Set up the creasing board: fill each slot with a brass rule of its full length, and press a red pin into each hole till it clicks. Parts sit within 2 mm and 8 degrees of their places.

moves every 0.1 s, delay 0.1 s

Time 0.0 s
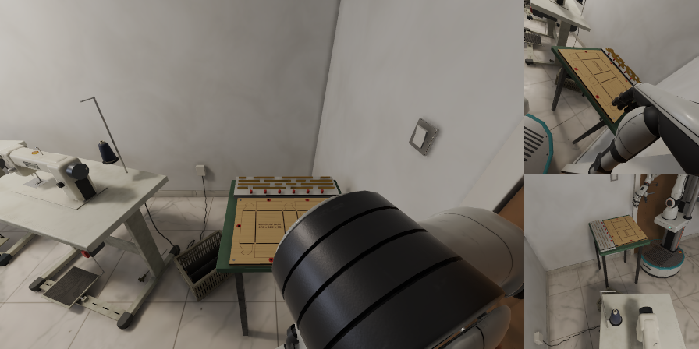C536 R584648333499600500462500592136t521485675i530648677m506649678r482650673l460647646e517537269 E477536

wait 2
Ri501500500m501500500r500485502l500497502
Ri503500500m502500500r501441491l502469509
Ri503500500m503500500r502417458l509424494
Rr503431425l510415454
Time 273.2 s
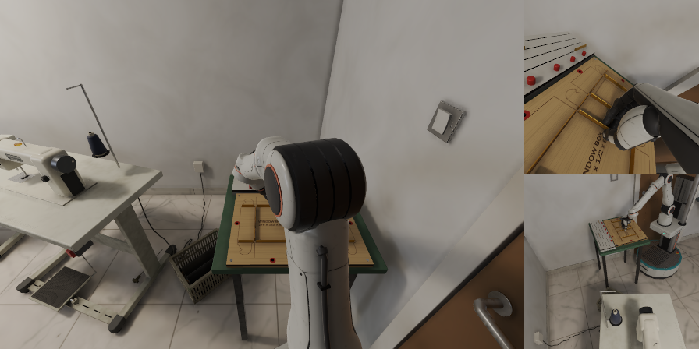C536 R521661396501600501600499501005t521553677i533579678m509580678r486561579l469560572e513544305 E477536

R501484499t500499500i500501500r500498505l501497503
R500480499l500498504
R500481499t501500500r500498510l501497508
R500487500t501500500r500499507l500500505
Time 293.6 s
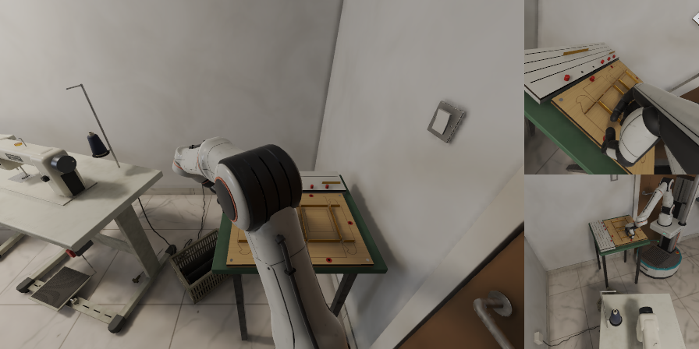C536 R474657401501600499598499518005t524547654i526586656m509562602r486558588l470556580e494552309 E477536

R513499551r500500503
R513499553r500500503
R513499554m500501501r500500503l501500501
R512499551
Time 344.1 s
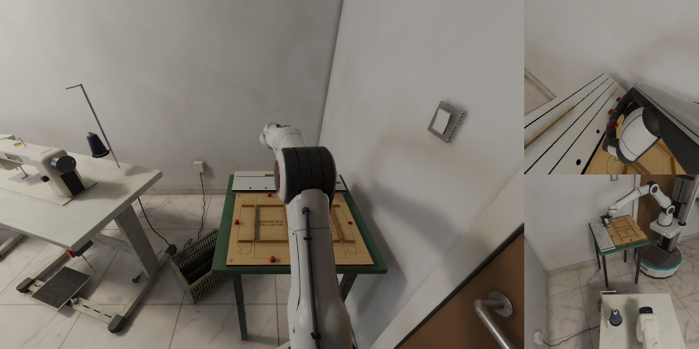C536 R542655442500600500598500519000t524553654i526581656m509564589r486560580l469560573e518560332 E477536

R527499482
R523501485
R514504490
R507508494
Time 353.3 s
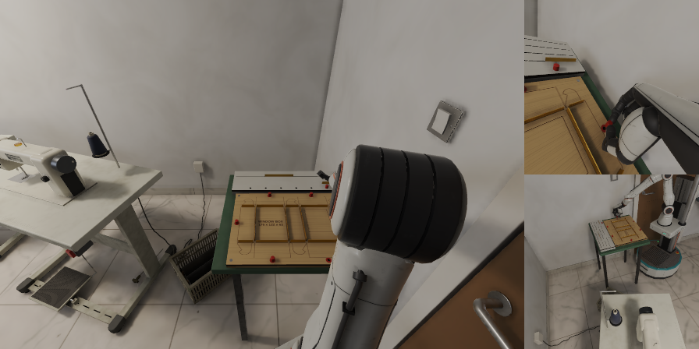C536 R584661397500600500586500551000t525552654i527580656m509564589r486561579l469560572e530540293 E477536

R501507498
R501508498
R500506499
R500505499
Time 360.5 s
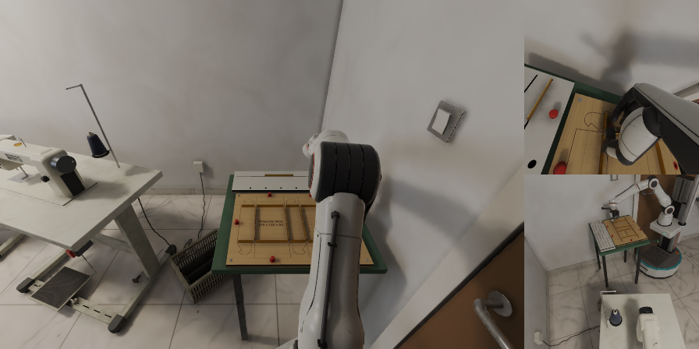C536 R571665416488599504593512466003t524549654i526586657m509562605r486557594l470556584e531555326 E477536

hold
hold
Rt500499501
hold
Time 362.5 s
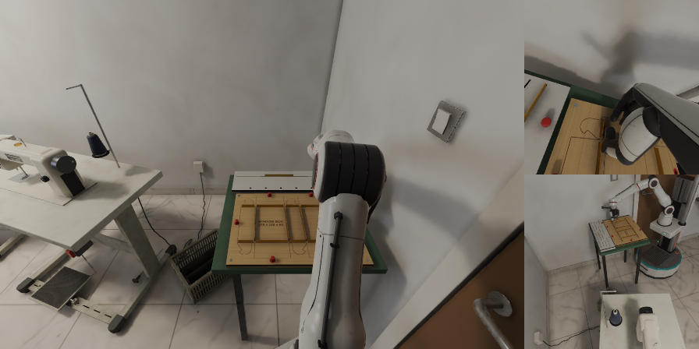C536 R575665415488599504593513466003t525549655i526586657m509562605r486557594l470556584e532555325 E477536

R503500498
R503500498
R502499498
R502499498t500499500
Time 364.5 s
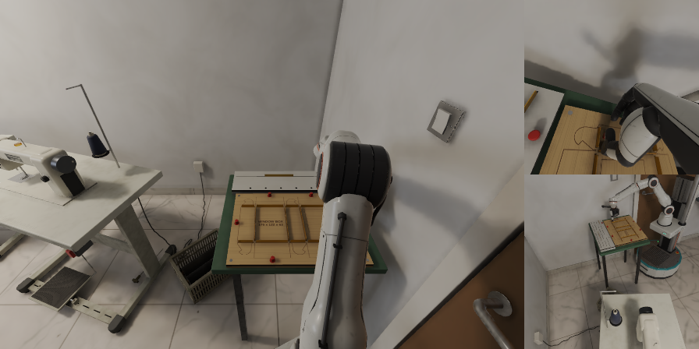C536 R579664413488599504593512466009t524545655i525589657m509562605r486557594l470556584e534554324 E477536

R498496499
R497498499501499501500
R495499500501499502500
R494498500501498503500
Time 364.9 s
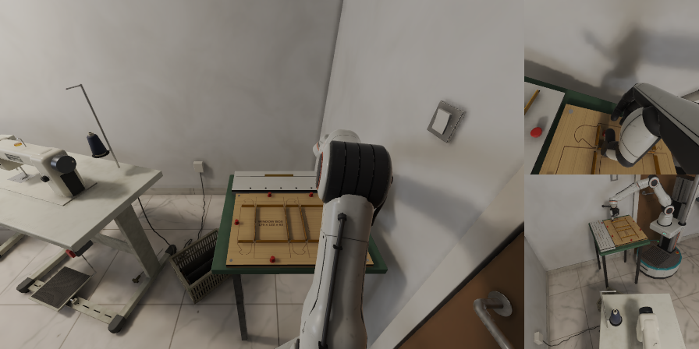C536 R578664413487599504593514467009t524545655i525589657m509562605r486557594l470556584e534554323 E477536

R492497500502498504500
R493497500502498503500
R494498500501498502500
R496499499500499502500
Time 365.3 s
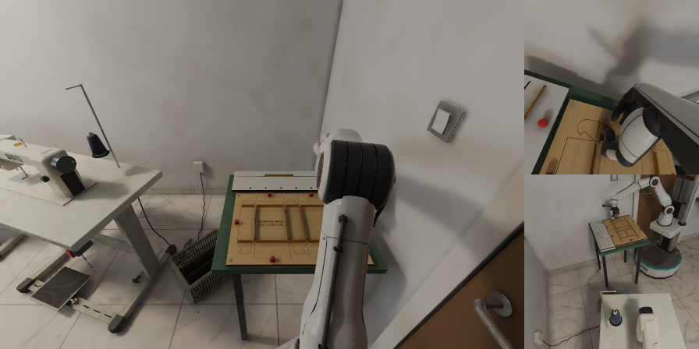C536 R575663414483598506594518470009t524545655i525589657m509562605r486557594l470556584e533553322 E477536

R498499499
hold
hold
R500500499
R500502499501498501500
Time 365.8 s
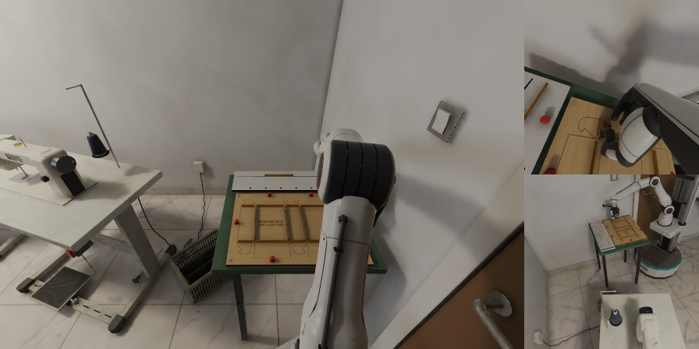C536 R574663414481598505593520470009t524545655i525589657m509562605r486557594l470556584e533553322 E477536

R500504499
R500504499500498501500
R500504499
R500504499
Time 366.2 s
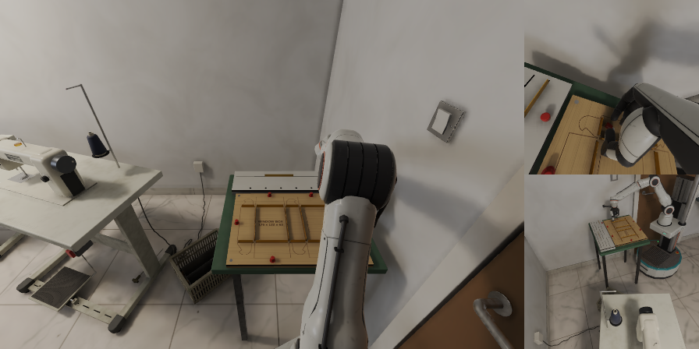C536 R574665414479598505594521473009t524545655i525589657m509562605r486557594l470556584e534553322 E477536

R499503499
R499502499
R500501499
R500502499i500499500
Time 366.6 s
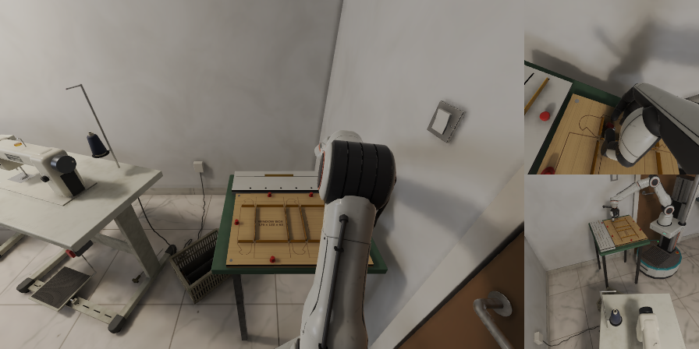C536 R574666414480598505594521473009t524545655i525589656m509562605r486557594l470556584e534553322 E477536

R500499499
hold
Ri500500501
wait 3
R499499500
Rt501506498i501495498m500500499r500500499l500500499
R501499500500500499500t502514494i502487493m500500496r500500496l500500496
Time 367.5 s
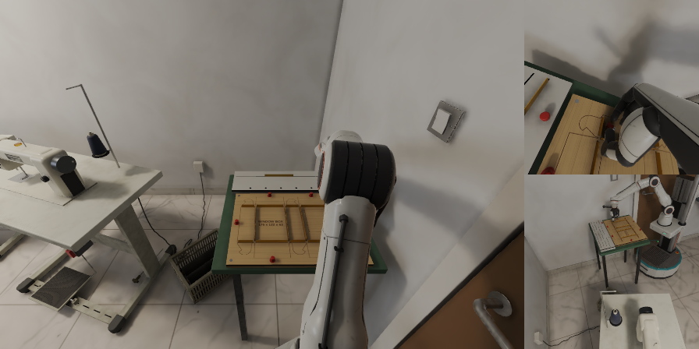C536 R574666414480598505594521473007t524546654i525587657m509562605r486557593l470556584e534553322 E477536

R502499499500500498500t503521490i504481489m500500495r500500496l501500496
R502499499500500498500t502519491i503483491m500500495r500500496l501501496
R500499499500500500500t502513495i502489496m500500496r500500496l501501496
R498500499t499490505i498510507m500500503r500500503l500500503
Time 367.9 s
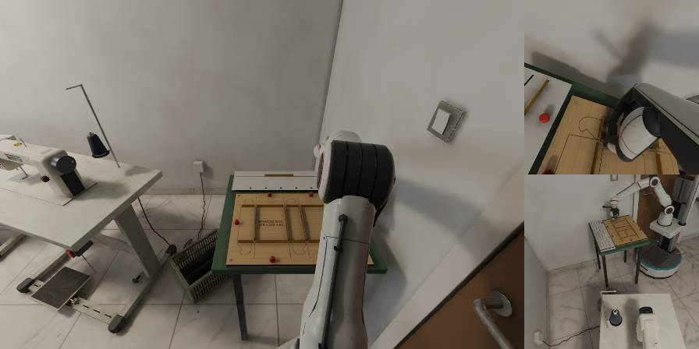C536 R575666414481598505594519473000t526559650i527575650m509562599r486557588l470557579e534553322 E477536

Rt499490505m500500503r499501505l500499506
R499501499t499491504
Ri498508506m499500503r500500502
Ri498508506r500500501
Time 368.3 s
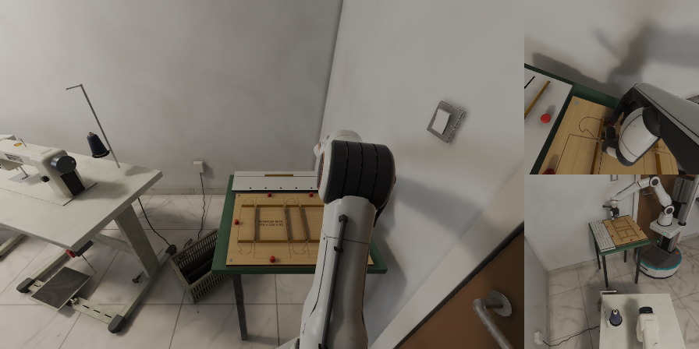C536 R575665414481598505594519473000t525550654i527580653m509562602r486557593l470556584e534553322 E477536

Rm500500503
Ri497509506m500500502
Ri497509506
Ri497510507
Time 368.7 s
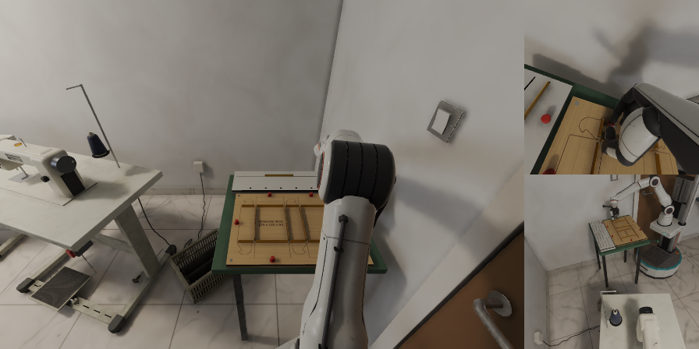C536 R575664414482598506594519473002t524549654i526582654m509562605r486557594l470556585e534553322 E477536

R498503497
R498502497i497509507
R498500498i499504502
R499494500i501495497
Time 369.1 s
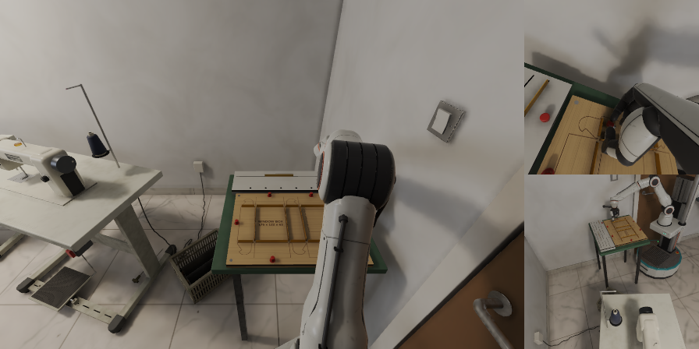C536 R575665414481598505594520473006t524549654i524591661m509562606r486557594l470556585e533553322 E477536

R500493499i501494496
R500494499i501495497
R500495499
hold
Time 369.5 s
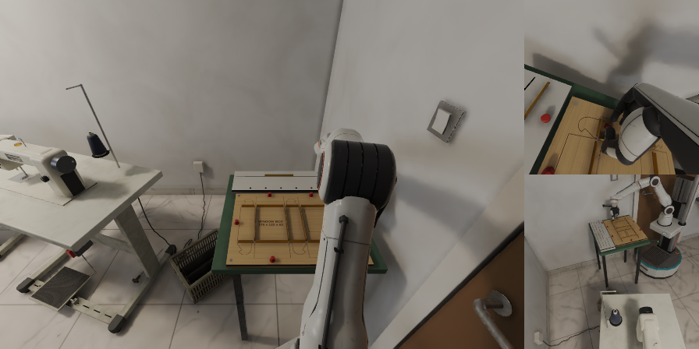C536 R575662414481598505594520473004t524549654i525586657m509562605r486557594l470556585e533552321 E477536

hold
hold
R500500499500500499500
R500502499500498499500
R499504499500497499500
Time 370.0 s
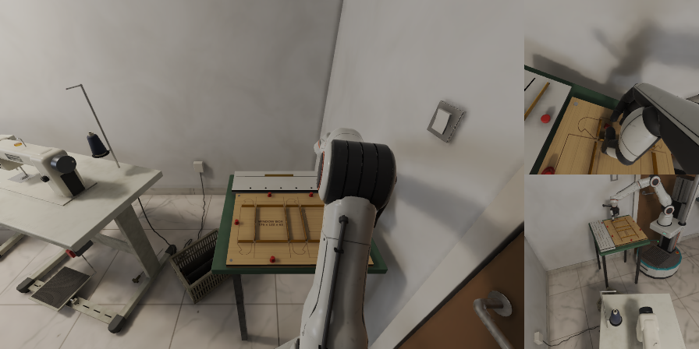C536 R575663414482598505595519474004t524549654i525586657m509562605r486557594l470556585e533552321 E477536

R500504499500498499500
R500504499
R500504499500500499500
R500504499
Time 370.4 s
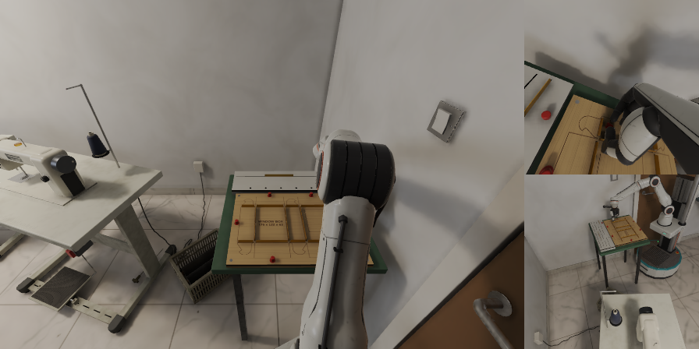C536 R575665414483598504595518476004t524549654i525586657m509562605r486557594l470556585e533553322 E477536

R501503499
R502501498500500499500
R502500498
R502499498500500498500
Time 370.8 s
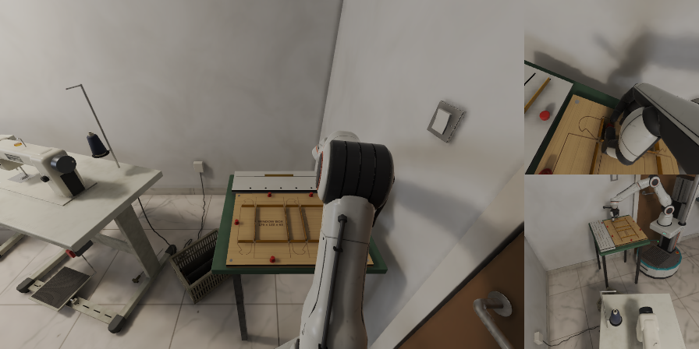C536 R575666413484599504596517476004t524549654i525586657m509562605r486557594l470556585e533553322 E477536

R502500498499500498500
R502500499499500498500
R503500499499500497500
hold
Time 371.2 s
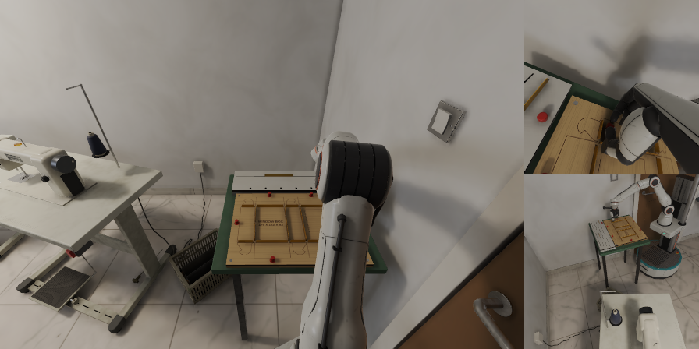C536 R577666413487599503596513475004t524549654i525586657m509562605r486557594l470556585e533553323 E477536

R501499499500500498500
R501499499500500498500
R500500499
R499501499
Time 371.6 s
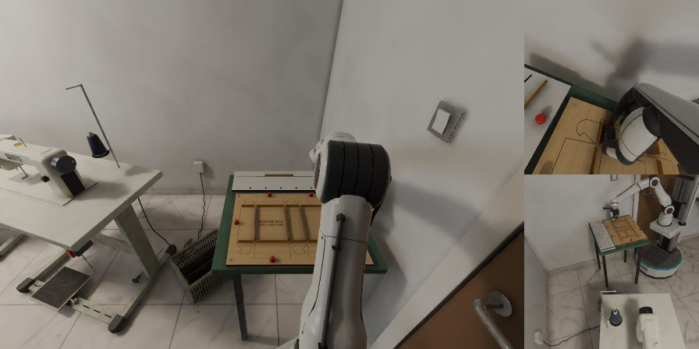C536 R577667413490599502596511475004t524549654i525586657m509562605r486557594l470556585e533553323 E477536

R499501499
R499501499i500499500
R500499499
R499499499i500498500
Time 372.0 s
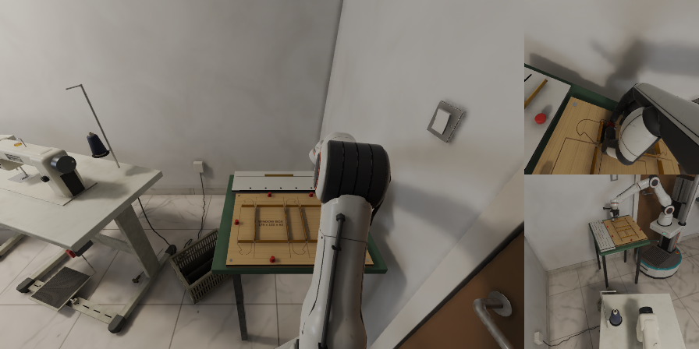C536 R577667413490599502596510475003t525549654i525585657m509562605r486557594l470556585e533553323 E477536

hold
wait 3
Ri500498499
Rt500504500i501495500
hold
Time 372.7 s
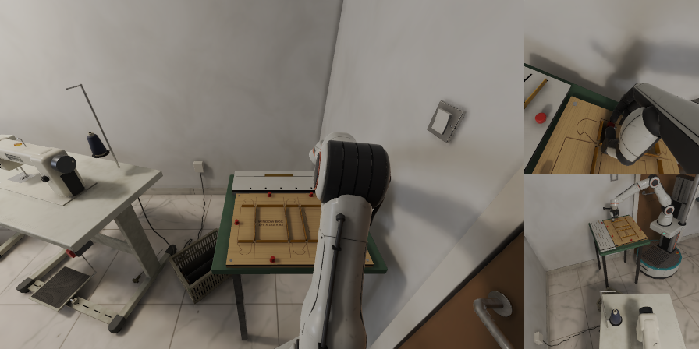C536 R577667413490599502596511475002t525549655i525584657m509562605r486557594l470556585e533553323 E477536

Rt500504500i501496500
Rt500500499i500499499
Rt500502498i500497497m500500497r500500497l500500497
Rm500499495r500500496l501500496
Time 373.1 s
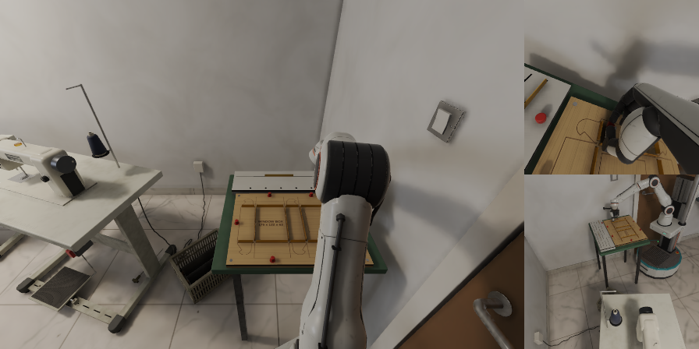C536 R577667413490599502596511475000t524551655i526581657m509562605r486557594l470556585e533553323 E477536

R500498499t500504499i500496499r500500496l501501496
R500496499m500500495r500500496l501501496
R500493499m500500495r500500496
R499491499r500501496l500501497
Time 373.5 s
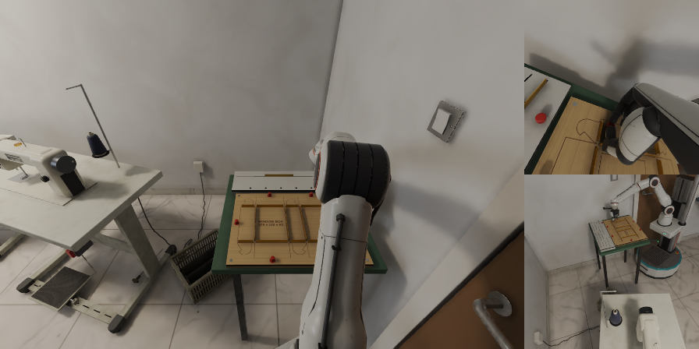C536 R577666413490599502596511476000t524551654i526580657m509561600r486557589l470557580e533553323 E477536

R499489499t501504498m500500496r500501496l500501497
R500488499
R500487499m500501497r500501497l500501497
R500487499
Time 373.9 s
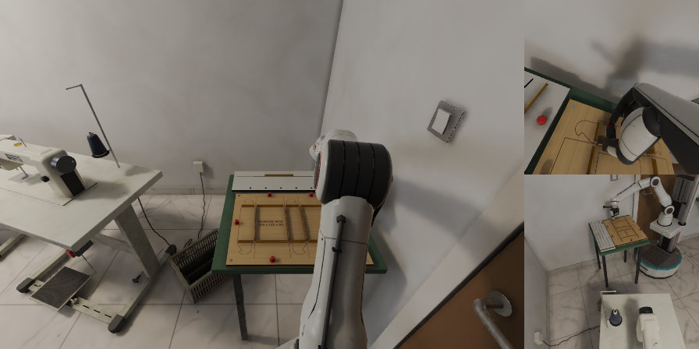C536 R577661413490599502596511476000t524552654i526580657m509561594r486558584l469558576e532552321 E477536

R500490499i501496498m500502498r499502498
R500495499
hold
hold
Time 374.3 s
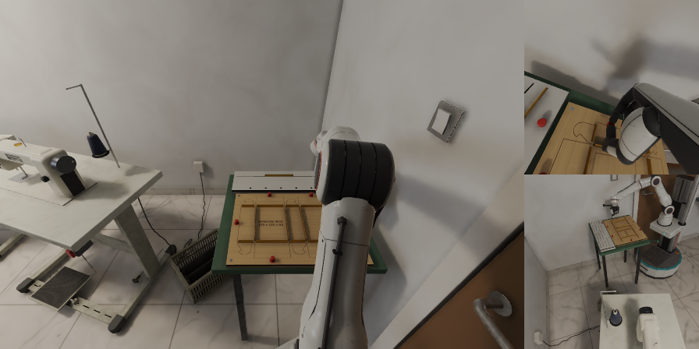C536 R577658413490599502596511476000t524552654i526580657m509563592r485560582l469559574e532551320 E477536

R497498499500498500500
R493496498500495500500
R487495496500491500500
R482496495500487500500
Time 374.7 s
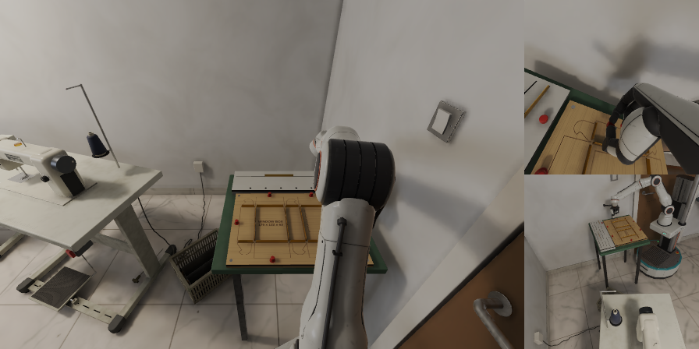C536 R576658413489599502597511479000t524552654i526580657m509563592r485560582l469559574e531551319 E477536

R478497494500483500500
R475498494500482500500
R475499494501482500500
R476499494500482500500
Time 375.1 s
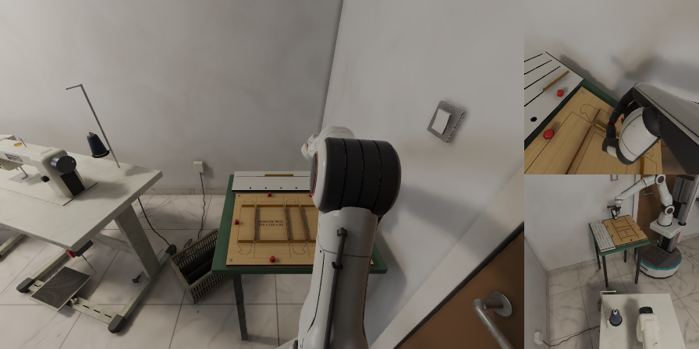C536 R565657410490599499599510506000t524552654i526580657m509563592r485560582l469559574e527545309 E477536

R475499493500481501500
R475499493500481501500
R475499494500482500500
R476499494500482500500
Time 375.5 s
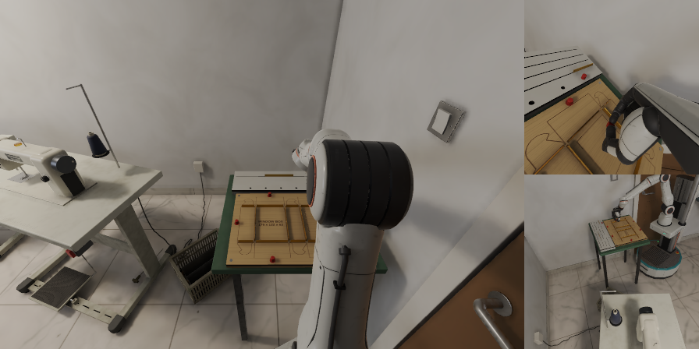C536 R554657407490599495593511534000t524552654i526580657m509563592r485560582l469559574e525542301 E477536

R476499494501482501500
R476499494501482501500
R475500493500482501500
R475500494500482501500
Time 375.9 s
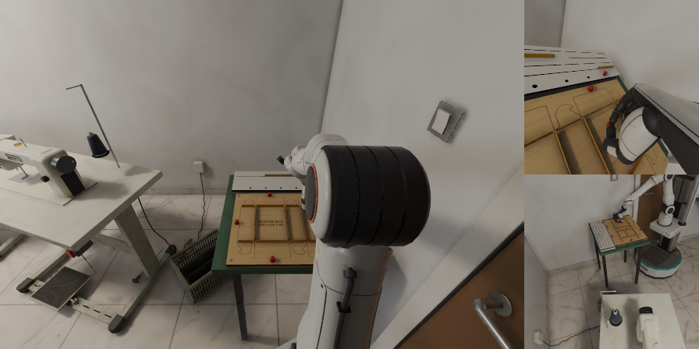C536 R543657405492599493580510559000t524552654i526580657m509563592r485560582l469559574e523540293 E477536

R475499494500481501500
R475499494500481501500
R476499494500482501500
R476499494500482501500
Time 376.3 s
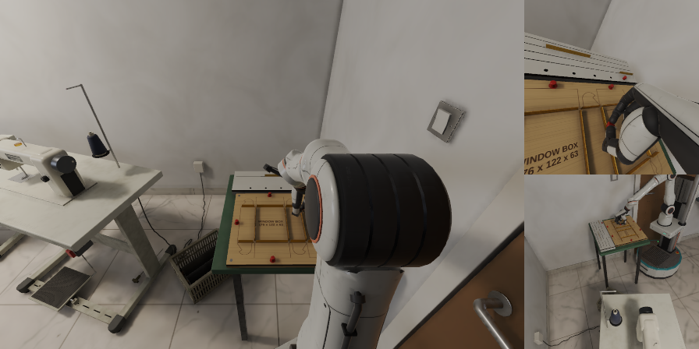C536 R532657402494599491560511580000t524552654i526580657m509563592r485560582l469559574e523538287 E477536

R475499494500482501500
R475500494500482501500
R476500494500482502500
R476499494500481502500
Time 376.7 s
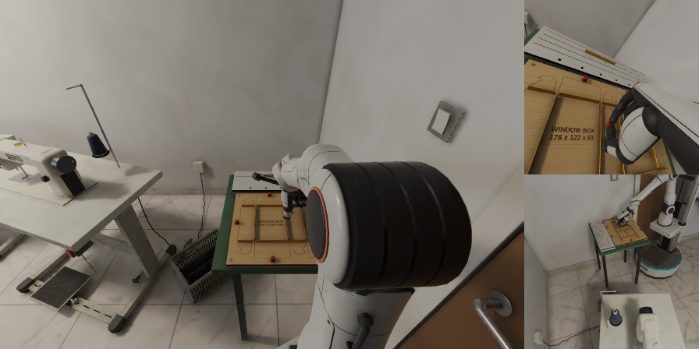C536 R522657400497599489535511593000t524552654i526580657m509563592r485560582l469559574e522538283 E477536

R477499494500483501500
R480500495500486501500
R486503497500489501500
R492507498500494501500
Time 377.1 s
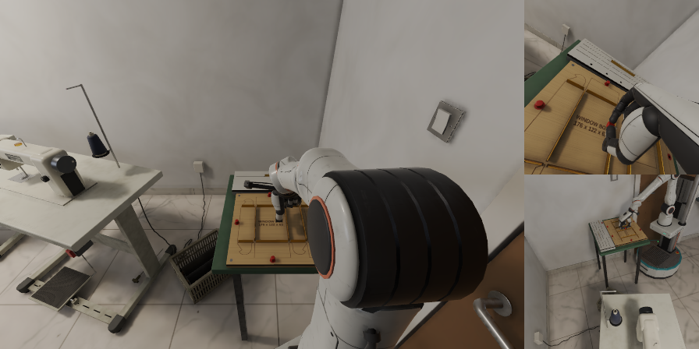C536 R512657397500599489511511599000t525552654i526580657m509563592r485560582l469559574e522538281 E477536

R496511498499497502500
R499512499
R500509500
R500507500
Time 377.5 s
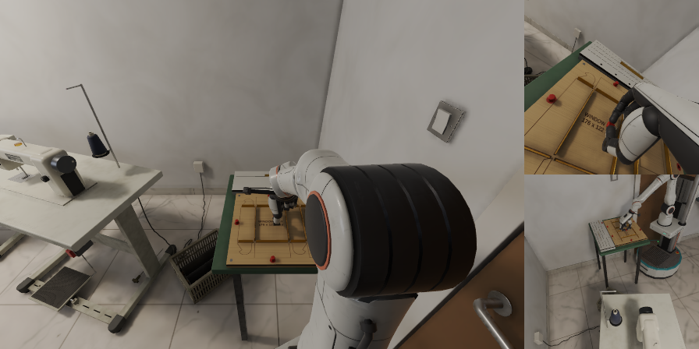C536 R511661397499599488507512599000t525552654i526580657m509563592r485560582l469559574e522538284 E477536

hold
hold
hold
hold
